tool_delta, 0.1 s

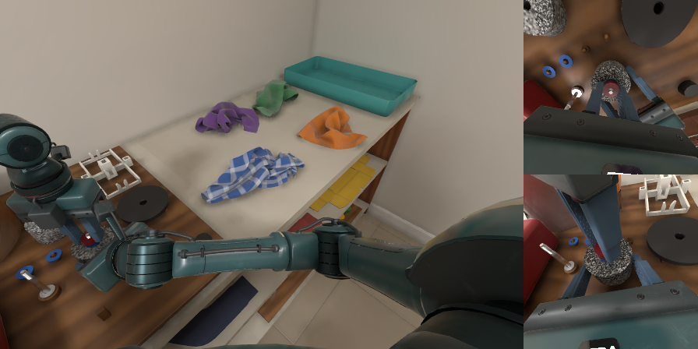R -315 435 269, -76 52 40, 47 0 88, 73. L -326 392 274, 0 100 -1, 99 0 10, 26. Base. Camera 1329, 0 66 75, 100 0 0

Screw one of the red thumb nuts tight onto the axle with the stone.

R500500500500500500490 L501500501499501542474
